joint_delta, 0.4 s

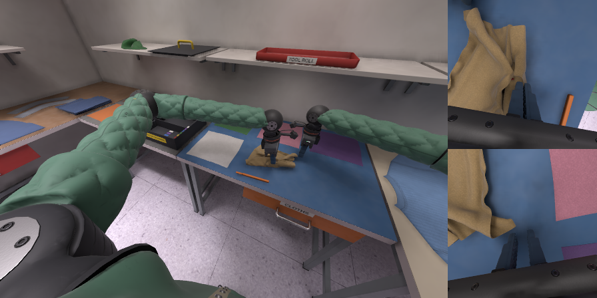R joints 86 33 -93 93 89 -86 -26, 817 -97 778, -7 0 -100, 99 -7 -7, 18. L joints 86 38 -94 114 87 -72 -13, 682 25 799, 1 -24 -97, -100 -3 0, 2. Torso joints 531. Base. Camera 141 35 1299, 69 31 -66, 41 -91 0

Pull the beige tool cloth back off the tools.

R506505505506502496501507 L500500500500499500501498 B500500500
